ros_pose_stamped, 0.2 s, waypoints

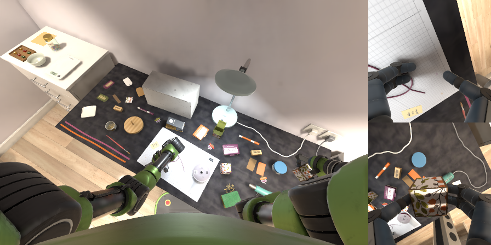R 244 -526 266, 2 -3 -100, -89 -46 0, 50, tips 0 -34 133, 12 34 134, -12 34 134. L 334 162 10, -12 26 -96, -40 87 28, 51, tips 0 33 129, 12 -31 130, -12 -41 128. Base. Head 0 62. Camera 96 -2 1015, 47 0 -88, 0 -100 0
right_pose: {position: {x: 0.2436, y: -0.5265, z: 0.2663}, orientation: {x: 0.854, y: -0.520, z: 0.017, w: 0.008}}
right_gripper: {position: 0.0501}
right_thumb: {thumb_x: 0.0000, thumb_y: -0.0336, thumb_z: 0.1329}
right_index: {index_x: 0.0115, index_y: 0.0337, index_z: 0.1340}
right_middle: {middle_x: -0.0115, middle_y: 0.0336, middle_z: 0.1340}
left_pose: {position: {x: 0.3340, y: 0.1616, z: 0.0098}, orientation: {x: 0.213, y: -0.967, z: -0.140, w: 0.031}}
left_gripper: {position: 0.0514}
left_thumb: {thumb_x: 0.0000, thumb_y: 0.0325, thumb_z: 0.1294}
left_index: {index_x: 0.0115, index_y: -0.0314, index_z: 0.1304}
left_middle: {middle_x: -0.0115, middle_y: -0.0405, middle_z: 0.1278}
base: {forward: 0.0000, left: 0.0000, turn_left: 0.000}
head: {pan: -0.001, tilt: 1.081}

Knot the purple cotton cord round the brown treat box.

right_pose: {position: {x: 0.2435, y: -0.5263, z: 0.2665}, orientation: {x: 0.854, y: -0.520, z: 0.017, w: 0.008}}
right_gripper: {position: 0.0353}
right_thumb: {thumb_x: 0.0000, thumb_y: -0.0306, thumb_z: 0.1321}
right_index: {index_x: 0.0115, index_y: 0.0305, index_z: 0.1335}
right_middle: {middle_x: -0.0115, middle_y: 0.0304, middle_z: 0.1334}
left_pose: {position: {x: 0.3318, y: 0.1656, z: 0.0085}, orientation: {x: 0.213, y: -0.967, z: -0.133, w: 0.029}}
left_gripper: {position: 0.0515}
left_thumb: {thumb_x: 0.0000, thumb_y: 0.0321, thumb_z: 0.1293}
left_index: {index_x: 0.0115, index_y: -0.0320, index_z: 0.1303}
left_middle: {middle_x: -0.0115, middle_y: -0.0391, middle_z: 0.1308}
base: {forward: 0.0000, left: -0.0001, turn_left: 0.000}
